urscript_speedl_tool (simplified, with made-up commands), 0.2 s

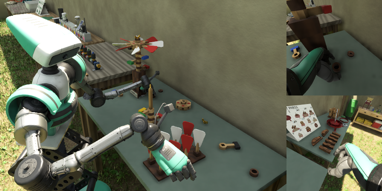R 113 585 564, 33 91 25, 60 0 -80, 32, tips 15 14 124, 16 79 126, 6 43 74, -10 40 66, -21 39 60. L 43 845 1585, 44 86 25, 48 1 -88, 37, tips 15 -11 124, 15 -82 126, 7 -43 74, -10 -40 66, -22 -39 60. Base. Camera 1629, -1 48 88, 100 3 0

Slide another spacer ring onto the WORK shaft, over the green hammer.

right: speedl(in_tool([0.000, 0.000, 0.000, 0.00, 0.00, 0.00]), a=5)
right: rq_move(169)
right: set_thumb([0.000, 0.000, 0.000])
right: set_index([0.000, 0.000, 0.000])
right: set_middle([0.000, 0.000, 0.000])
right: set_ring([0.000, 0.000, 0.000])
right: set_little([0.000, 0.000, 0.000])
left: speedl(in_tool([-0.025, -0.009, 0.071, 0.00, 0.00, 0.00]), a=5)
left: rq_move(158)
left: set_thumb([0.000, 0.000, 0.000])
left: set_index([0.000, 0.000, 0.000])
left: set_middle([0.000, 0.000, 0.000])
left: set_ring([0.000, 0.000, 0.000])
left: set_little([0.000, 0.000, 0.000])
set_base([0.000, 0.000, 0.00])
